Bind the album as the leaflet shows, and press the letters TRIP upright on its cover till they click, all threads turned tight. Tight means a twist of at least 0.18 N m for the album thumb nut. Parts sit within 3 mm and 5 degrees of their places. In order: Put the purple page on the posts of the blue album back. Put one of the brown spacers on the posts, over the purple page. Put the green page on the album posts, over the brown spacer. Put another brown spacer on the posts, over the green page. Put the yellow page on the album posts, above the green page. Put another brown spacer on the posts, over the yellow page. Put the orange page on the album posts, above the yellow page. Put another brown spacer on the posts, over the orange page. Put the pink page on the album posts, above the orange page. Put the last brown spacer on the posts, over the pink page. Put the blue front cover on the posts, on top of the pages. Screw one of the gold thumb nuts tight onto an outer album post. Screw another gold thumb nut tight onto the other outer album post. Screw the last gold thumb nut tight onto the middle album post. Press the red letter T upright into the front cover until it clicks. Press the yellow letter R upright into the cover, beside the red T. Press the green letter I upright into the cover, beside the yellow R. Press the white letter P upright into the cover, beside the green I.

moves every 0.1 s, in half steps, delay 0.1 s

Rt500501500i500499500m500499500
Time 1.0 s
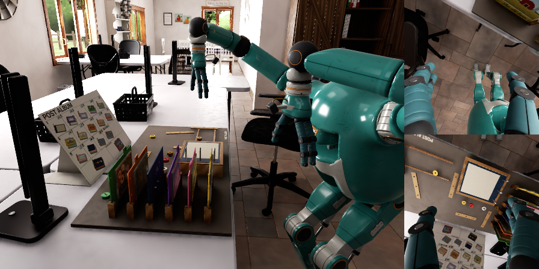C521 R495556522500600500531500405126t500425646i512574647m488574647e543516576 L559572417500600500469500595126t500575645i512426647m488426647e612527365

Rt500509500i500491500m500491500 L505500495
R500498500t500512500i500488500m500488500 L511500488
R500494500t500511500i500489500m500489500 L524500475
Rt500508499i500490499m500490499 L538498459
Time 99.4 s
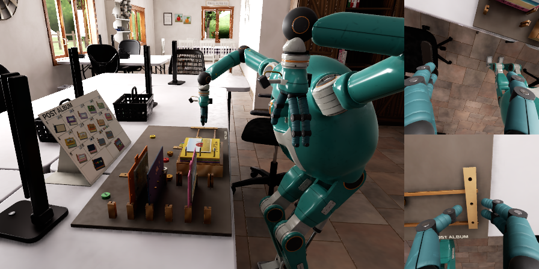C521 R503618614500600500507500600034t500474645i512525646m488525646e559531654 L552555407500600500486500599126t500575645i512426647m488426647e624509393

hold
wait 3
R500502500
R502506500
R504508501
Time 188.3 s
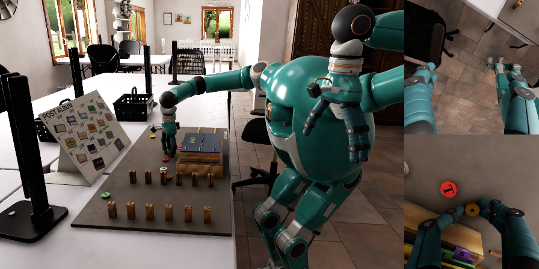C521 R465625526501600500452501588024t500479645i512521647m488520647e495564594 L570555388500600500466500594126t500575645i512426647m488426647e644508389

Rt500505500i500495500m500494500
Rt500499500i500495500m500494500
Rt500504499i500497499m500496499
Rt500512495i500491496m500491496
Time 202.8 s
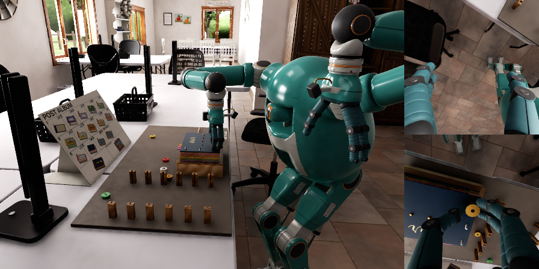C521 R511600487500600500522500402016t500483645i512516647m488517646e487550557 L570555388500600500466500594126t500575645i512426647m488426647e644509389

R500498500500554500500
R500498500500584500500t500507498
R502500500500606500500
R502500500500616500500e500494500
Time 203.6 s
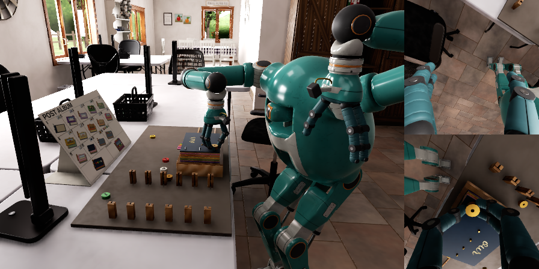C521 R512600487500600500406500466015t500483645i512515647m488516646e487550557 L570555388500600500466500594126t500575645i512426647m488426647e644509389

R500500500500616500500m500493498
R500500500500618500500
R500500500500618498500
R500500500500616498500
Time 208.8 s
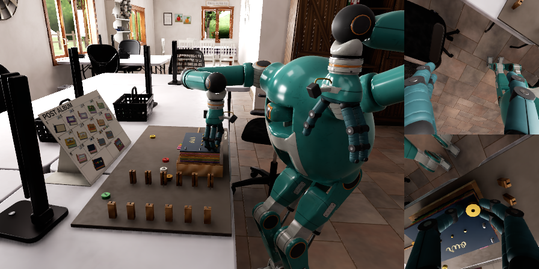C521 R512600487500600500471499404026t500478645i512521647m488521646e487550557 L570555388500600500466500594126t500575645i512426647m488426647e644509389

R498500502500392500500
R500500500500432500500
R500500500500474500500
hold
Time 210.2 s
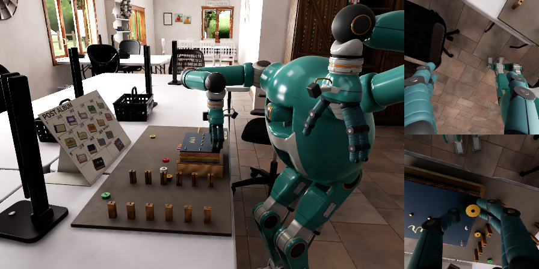C521 R511600487500600500523500403018t500482645i512517647m488519646e487550557 L570555388500600500466500594126t500575645i512426647m488426647e644509389

R500500500500526500500t500506498i500493498
R500500502500554500500
R500500502500584500500m500494498
R500500500500606500500t500507497e498494500
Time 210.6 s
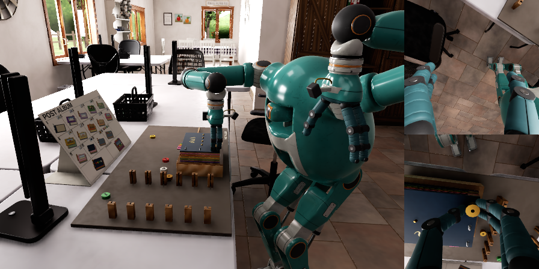C521 R512600487500600500495500400016t500483645i512515647m488518647e487550557 L570555388500600500466500594126t500575645i512426647m488426647e644509389

R502500500500616498500t500508497i500493497m500493497
R500500500502618498500t500509496i500492497
R500500500502618498500m500492498
R502500500500618500500m500493498
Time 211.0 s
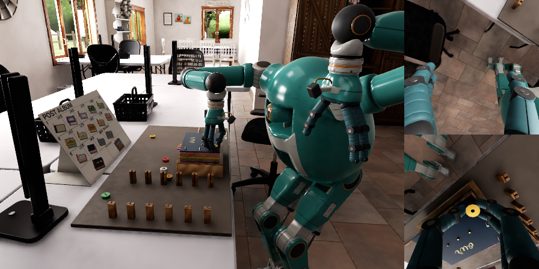C521 R512600487500600500422500438016t500483645i512515646m488517646e487550557 L570555388500600500466500594126t500575645i512426647m488426647e644509389

R500500500500616500500
R500500500502618498500
R500500500502618498500
R500500500500616500500
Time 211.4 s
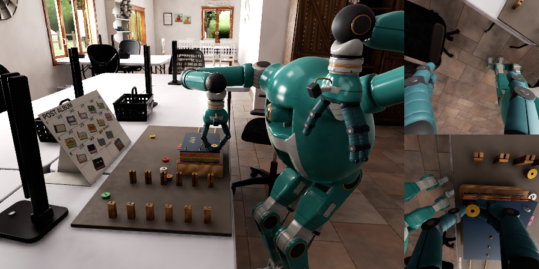C521 R512601487500600500402500519016t500483645i512515646m488517646e487550556 L570555388500600500466500594126t500575645i512426647m488426647e644509389

R500500500500616500500
R500500500500616498500
R500500500500618498500
R500500500502618498500
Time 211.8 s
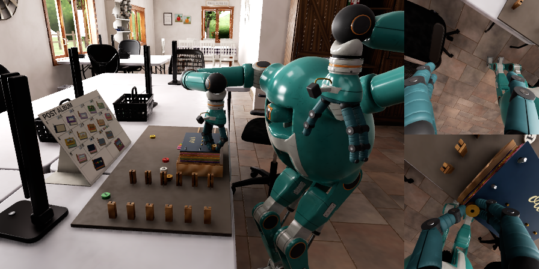C521 R512601486500600499451501587015t500483645i512515646m488517646e487551557 L570555388500600500466500594126t500575645i512426647m488426647e644509389

R500500500502616500500e500494498
R500500500500616500500
R500500500500618500500
R500500500500618498500
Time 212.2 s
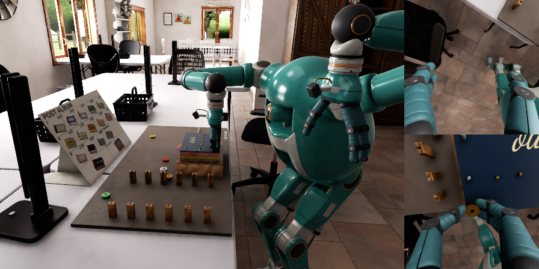C521 R511601487500600500535501594015t500483645i512515646m488517646e487551557 L570555388500600500466500594126t500575645i512426647m488426647e644509389

R500500500500616498500
R500500502500616498500
R502500502500618500500
R502500500502618500500
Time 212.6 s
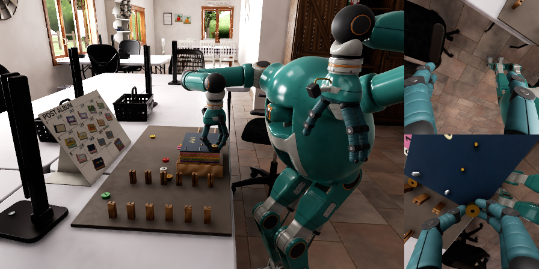C521 R511601487500600499594500534015t500483645i512515646m488517646e487552557 L570555388501600500466500594126t500575645i512426647m488426647e644509389

R500500500502616498500
R500500500500618498500
R502500500500618500500
R502500500500610500500e500496502
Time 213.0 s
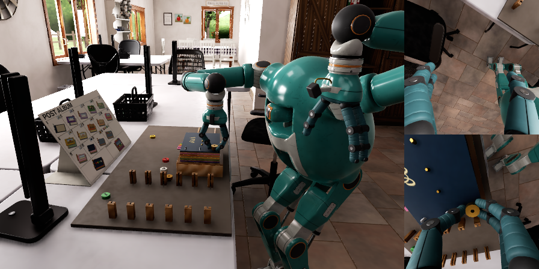C521 R511601487500600500587500450015t500483645i512514646m488517646e487553557 L570555388500600500466500594126t500575645i512426647m488426647e644509389

R500500500500570500500
hold
hold
hold
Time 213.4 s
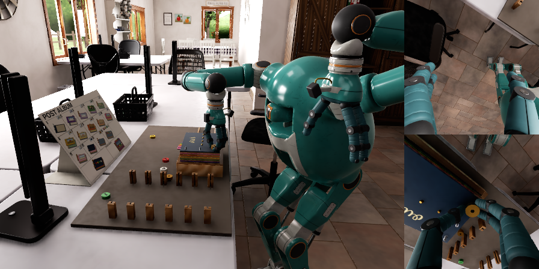C521 R511601487500600499559500419015t500483645i512514646m488517646e487552557 L570555388500600500466500594126t500575645i512426647m488426647e644509389

Rt500505498i500497499m500497499
R500500500500492500500t500499500i500499500m500499500
R500500500500466500500t500498500i500501500m500502500
R498500500500436500500t500497500i500503500m500503500
R498500500500410500500i500503500m500503500
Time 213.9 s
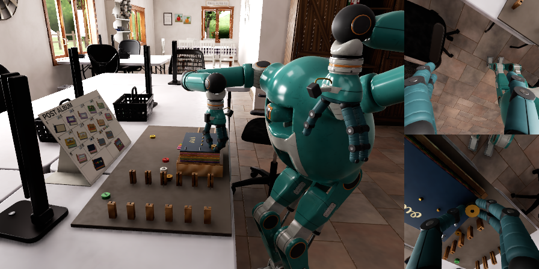C521 R511601487500600499572500431019t500481645i512516647m488518646e487552557 L570555388500600500466500594126t500575645i512426647m488426647e644509389

R498500500500394500500
R500500498500386502500
R500500498500384502500i500501500
R500500498500384500500t500499500i500503500m500501500
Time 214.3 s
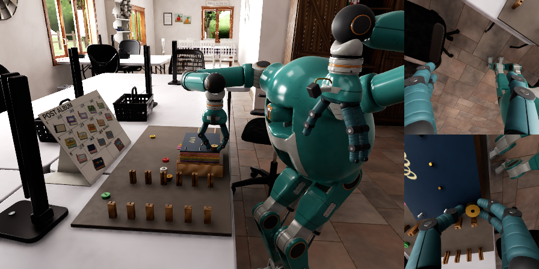C521 R511601487500600500600500502023t500479645i512518647m488520646e487552557 L570555388500600500466500594126t500575645i512426647m488426647e644509389

R500500498500384500500
R502500498498384500500t500499501m500501500
R502500498498384500500t500499501
R500500500500384502500e500492500
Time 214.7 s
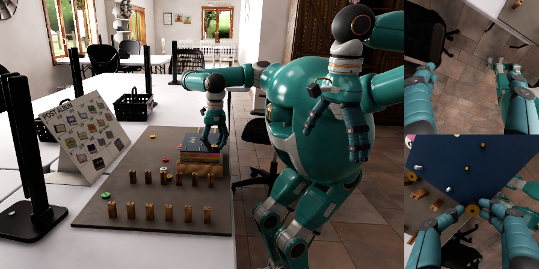C521 R511601487500600500564500577026t500478645i512521647m488521647e487552556 L570555388500600500466500594126t500575645i512426647m488426647e644509389

R500500500500384502500
R502500500498384500500
R502502500498386500500
R502500500500384502500
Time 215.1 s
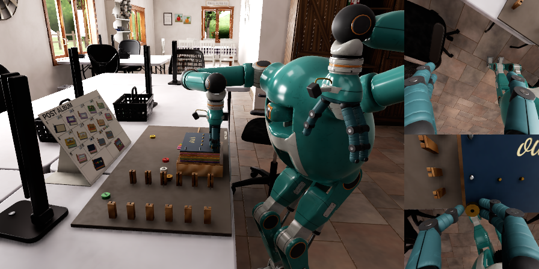C521 R512601487500600500483500599026t500478646i512521647m488521647e487551557 L570556388501600500466500594126t500575645i512426647m488426647e644509389

R502500500500384502500
R502500500500384500500
R500500502500386500500
R500500502498384500500
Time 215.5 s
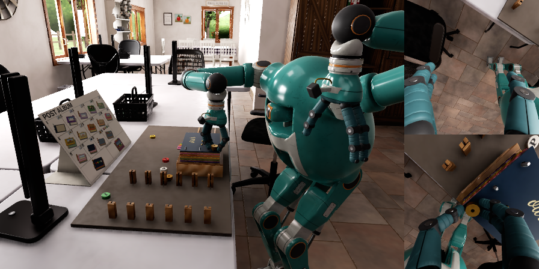C521 R512601487500600500414500552026t500478646i512521647m488521647e487551556 L570555388500600500466500594126t500575645i512426647m488426647e644509389

R500500502498384500500
R500500502500384500500e500492502
R500500500500384502500
R500498500498384502500
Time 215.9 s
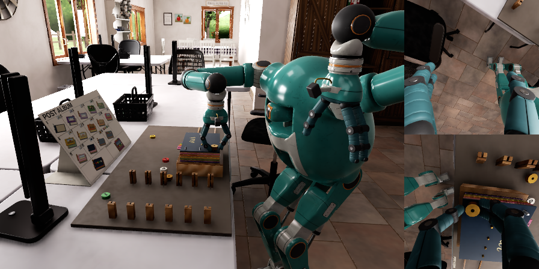C521 R512601487500600500405500469026t500478646i512521647m488521647e487550557 L570555388500600500466500594126t500575645i512426647m488426647e644509389

R500500502498384500500
R498500502500384500500
R498500502500384502500
R498500500500384502500
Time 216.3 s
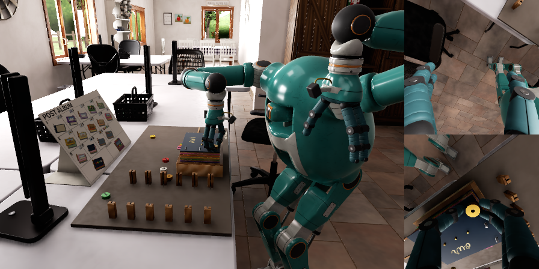C521 R512601487500600500462500408026t500478646i512521647m488521647e487550557 L570555388501600500466500594126t500575645i512426647m488426647e644509389

R498500500500392500500
R500500500500432500500
hold
R500500500500496500500
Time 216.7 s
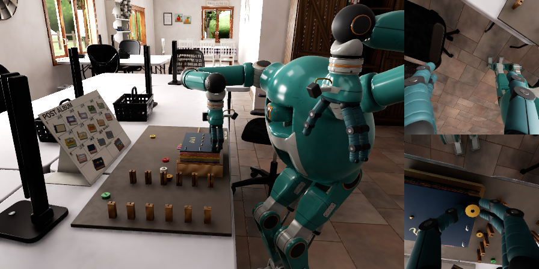C521 R511601487500600500523500403026t500478646i512521647m488521647e487550557 L570555388500600500466500594126t500575645i512426647m488426647e644509389

hold
hold
Rt500505500i500496500m500496500
Ri500495500m500495500
Rt500506500i500495500
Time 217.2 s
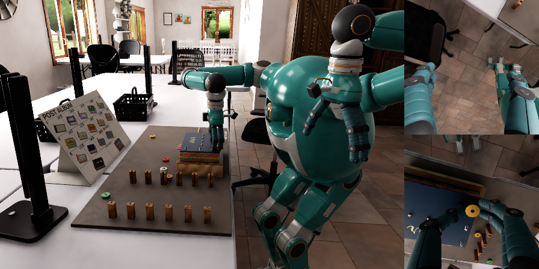C521 R511601487500600500523500403021t500481646i512519647m488519647e487550557 L570555388500600500466500594126t500575645i512426647m488426647e644509389

Rt500501500i500495500m500495500
Rt500503499i500498499m500499499
Rt500507497i500496498m500496498
Rt500511495i500493497m500493497
Rt500512495i500492497m500492497
R500498500500504500500t500511496
R500498500500528500500
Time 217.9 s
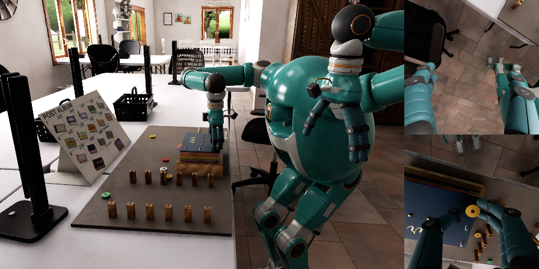C521 R511601487500600500522500402017t500483645i512517646m488517646e487550557 L570555388500600500466500594126t500575645i512426647m488426647e644509389

R500498500500556500500
R500498500500584500500
R502498500500604500500e498494500
R502500498500614500500
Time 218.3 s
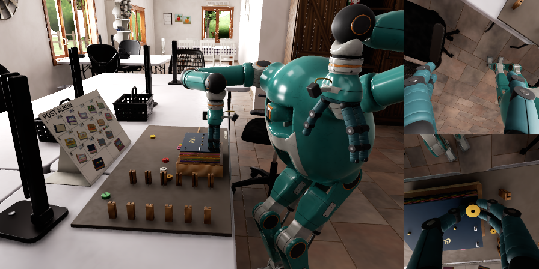C521 R512601487500600499465499406017t500483645i512517646m488517646e487550557 L570556388500600500466500594126t500575645i512426647m488426647e644509389

R502498498502616498500
R500498500500618498500
R500500500500618500500
R500500500502618500500
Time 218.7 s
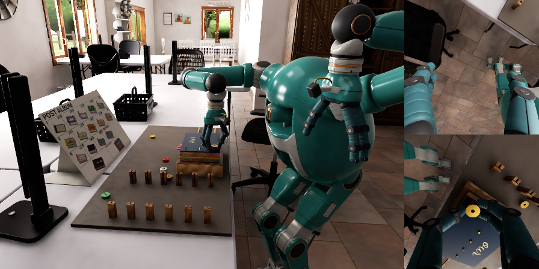C521 R512601487500600499406500466017t500483645i512517646m488517646e487550557 L570555388500600500466500594126t500575645i512426647m488426647e644509389

R500500500502616498500
R500500500500616498500
R500500500500616500500
R500500500500616500500
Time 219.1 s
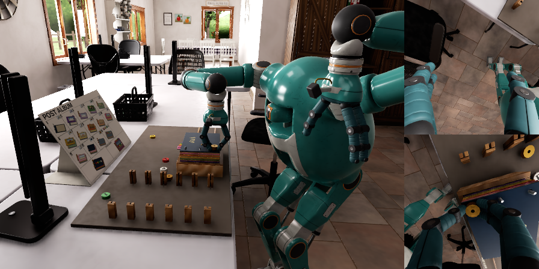C521 R512601487500600499413500550017t500483645i512517646m488517646e487551556 L570555388500600500466500594126t500575645i512426647m488426647e644509389

R500500500500616498500
R500500500502618498500e500496500
R500500500502618498500
R500500500500616500500
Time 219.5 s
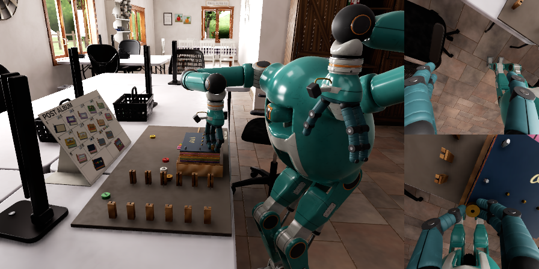C521 R511601486500600500482500598017t500483645i512517646m488517646e487551556 L570555388500600500466500594126t500575645i512426647m488426647e644509389

R500500502500618500500
R502498502500618498500
R502500502500616498500
R500500502502616498500
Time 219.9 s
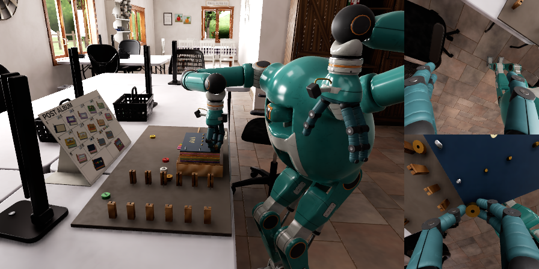C521 R511601487500600499563501578017t500482645i512516646m488517646e487552557 L570556388501600500466500594126t500575645i512426647m488426647e644509389

R500500502502618498500
R500500502500618500500
R500498502500616500500
R500500502500616498500e500496502
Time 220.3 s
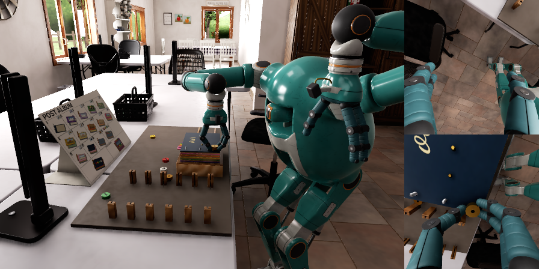C521 R511601487500600499600500502017t500483645i512516646m488517646e487553557 L570555388500600500466500594126t500575645i512426647m488426647e644509389

R500500500500618498500
R502498500502618500500
R500500500502610500500
R500500500500570500500
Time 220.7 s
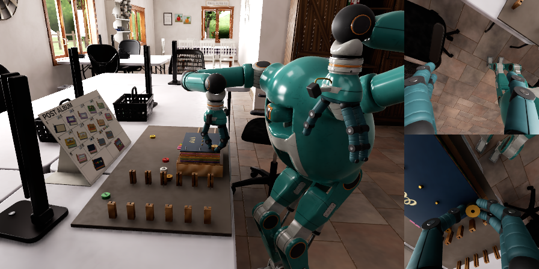C521 R511601487500600500568500426017t500483645i512517646m488517646e487552557 L570555388500600500466500594126t500575645i512426647m488426647e644509389

hold
hold
hold
R500500500500498500500t500505498i500496499m500496499
R500500500500492500500t500501500i500499500m500499500
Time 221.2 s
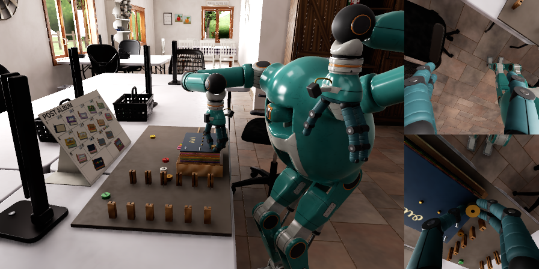C521 R511601487500600500559500420017t500483645i512517646m488517646e487553557 L570555388500600500466500594126t500575645i512426647m488426647e644509389

R500500500500466500500t500498500i500502500m500502500
R498500500500438500500t500497500i500503500m500503500
R498500498500412500500t500497500i500503500m500504500
R500500498500394500500
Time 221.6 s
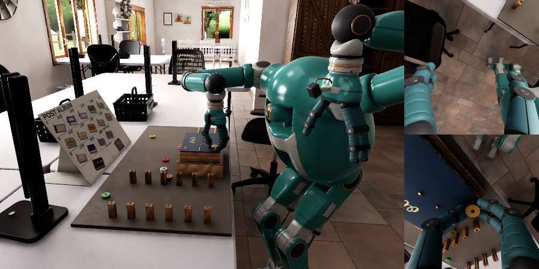C521 R511601487500600500582500443022t500480645i512519646m488519646e487552557 L570555388500600500466500594126t500575645i512426647m488426647e644509389

R502500498500384500500t500498500m500501500
R500500498498384500500i500501500
R500500498498384500500
R500500500500384502500m500501500
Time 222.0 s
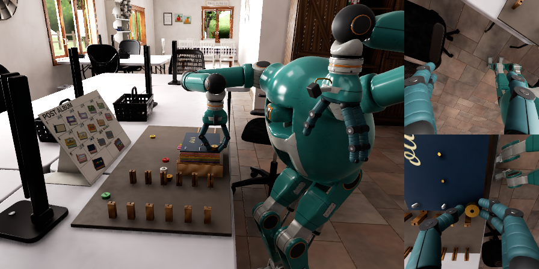C521 R511601487500600500597500523026t500478646i512521647m488521646e487552557 L570555388500600500466500594126t500575645i512426647m488426647e644509389

R502500500500384502500
R502500500500384500500e500490500
R502500498498384500500
R500500498498386502500
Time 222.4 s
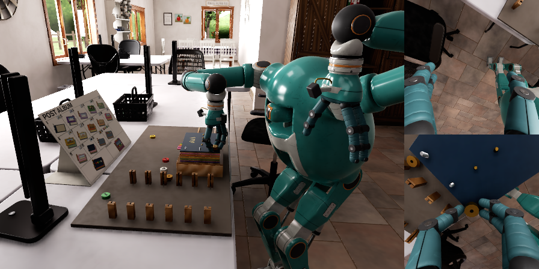C521 R512601487500600500545500589026t500478646i512521647m488522646e487551556 L570555388500600500466500594126t500575645i512426647m488426647e644509389

R500500500500386502500
R502500500500384500500
R502500500500384500500
R502500500498384500500
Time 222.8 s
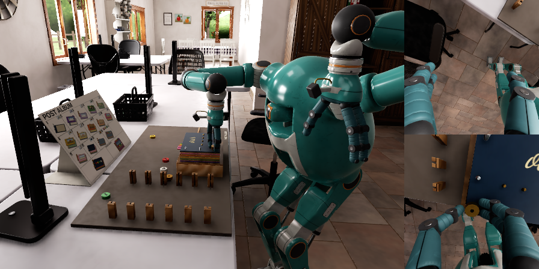C521 R512601487500600500462500593026t500478646i512521647m488522646e487551556 L570555388501600500466500594126t500575645i512426647m488426647e644509389

R502500502498384500500
R500500502498384500500
R500500502500384502500
R500500500500384502500
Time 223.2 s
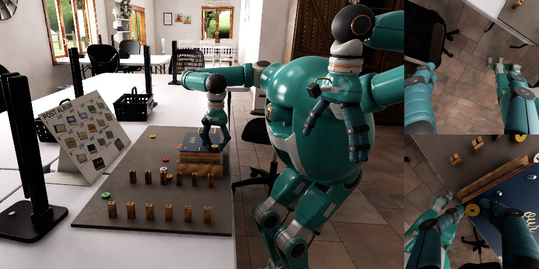C521 R512601487500600500405500532026t500478646i512521647m488522646e487551557 L570555388500600500466500594126t500575645i512426647m488426647e644509389

R502500500500384500500e498492502
R500500502498384500500
R498498502498384502500
R498498502500384502500
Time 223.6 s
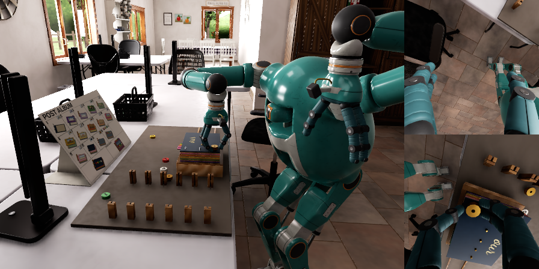C521 R512601487500600499414500449026t500478646i512521647m488522646e487550557 L570555388500600500466500594126t500575645i512426647m488426647e644509389

R500500502500384500500
R500502502500384500500
R498500500500386500500
R498500500500392500500
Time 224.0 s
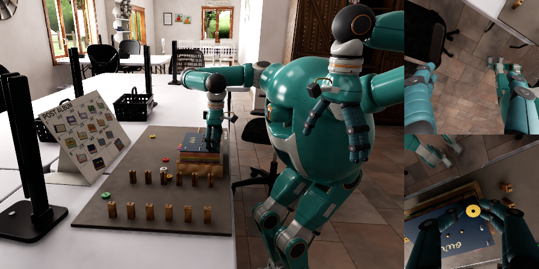C521 R512601487500600500482500402026t500478646i512521647m488522646e487550557 L570555388500600500466500594126t500575645i512426647m488426647e644509389

R498500500500432500500e500492502
R500500500500476500500
R500500500500496500500
hold
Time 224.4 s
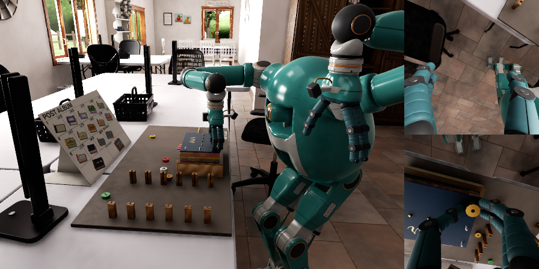C521 R512601487500600500523500403026t500478646i512521647m488522646e487549557 L570555388500600500466500594126t500575645i512426647m488426647e644509389

hold
Rt500504500i500496500m500496500
Rt500505500i500495500
Rt500505500i500495500m500496500
Rt500505500i500495500m500495500
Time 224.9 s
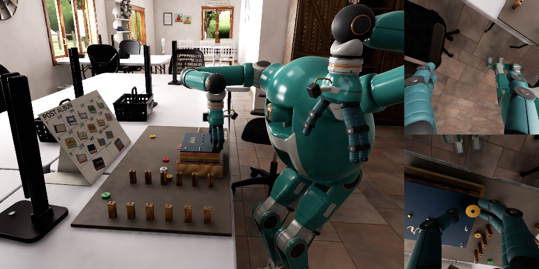C521 R512601487500600500523500403020t500481646i512518647m488519647e487549557 L570555388500600500466500594126t500575645i512426647m488426647e644509389

Rt500503500i500498500m500500501
Rt500512495i500491496m500491497
Rt500524488i500481492m500481492
R500500500t500532480i500474487m500474487
R500498500500504500500t500531481
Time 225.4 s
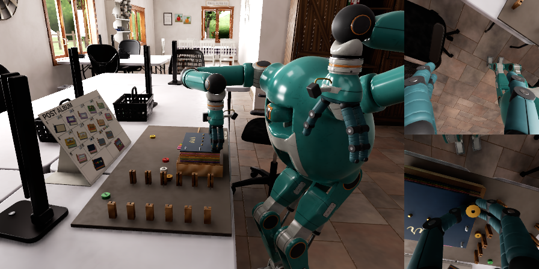C521 R512601487500600500523500403013t500485645i512515646m488516646e487549557 L570555388500600500466500594126t500575645i512426647m488426647e644509389

R500498500500526500500t500531481i500475487m500475488
R500498500500554500500t500530482i500475488
R502498498500582500500
R502498498500602500500
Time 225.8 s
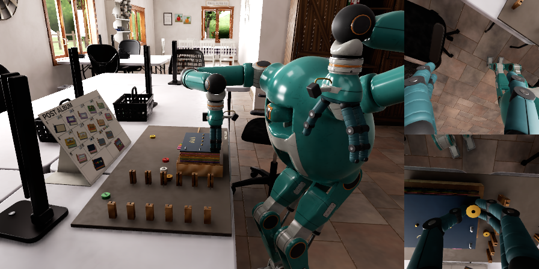C521 R512601487500600500486500401013t500485644i512515646m488516646e487549557 L570555388500600500466500594126t500575645i512426647m488426647e644509389

R502498500500610500500
R500498500502612500500
R500498500502612498500
R500498500500612498500
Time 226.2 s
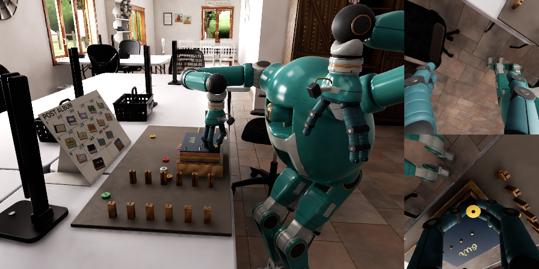C521 R512601487500600500418500443013t500485644i512515646m488516646e487550557 L570555388500600500466500594126t500575645i512426647m488426647e644509389

R500498500500612500500
R500498500502612500500
R500498500502612498500
R500498502500612498500e500496500
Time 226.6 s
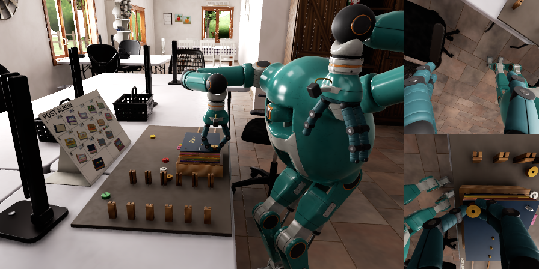C521 R512601487500600500402500521013t500485644i512515646m488516646e487551556 L570555388500600500466500594126t500575645i512426647m488426647e644509389

R500498502500612498500
R500498502502610498500
R500500502502594498500
R502500502500576500500
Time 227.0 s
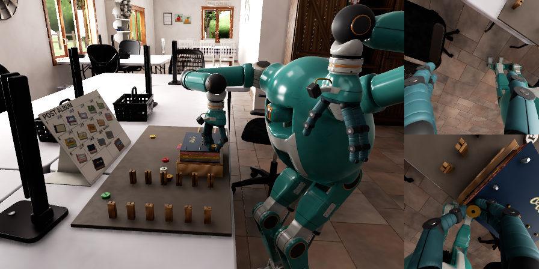C521 R512601486500600500445500584013t500485644i512514646m488516646e487551556 L570556388500600500466500594126t500575645i512426647m488426647e644509389

R502500502500566500500
R501498504500566498500
R501498504500566498500
R502500502500566498500
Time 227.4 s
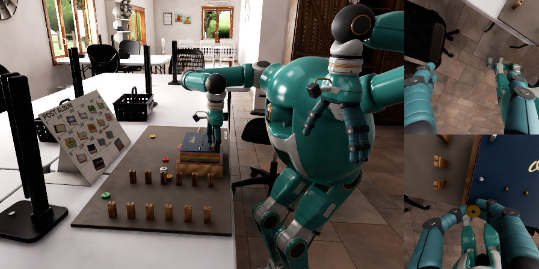C521 R511601486500600499491501600013t500485644i512514646m488516646e487551557 L570556388500600500466500594126t500575645i512426647m488426647e644509389

R502500502502566498500
R503500503502566498500
R503498503500564500500
R502498502500564500500
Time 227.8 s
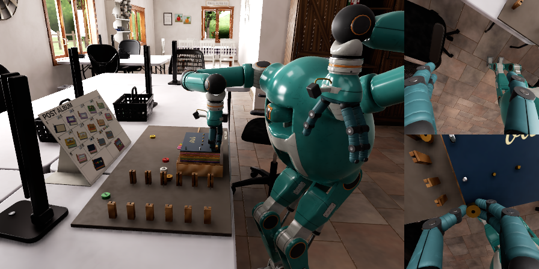C521 R511601486500600500538500592013t500485644i512514646m488516646e487552556 L570556388501600500466500594126t500575645i512426647m488426647e644509389

R501498504500566498500
R502500502500566498500
R502500502500566500500
R502498502500564500500e500494502
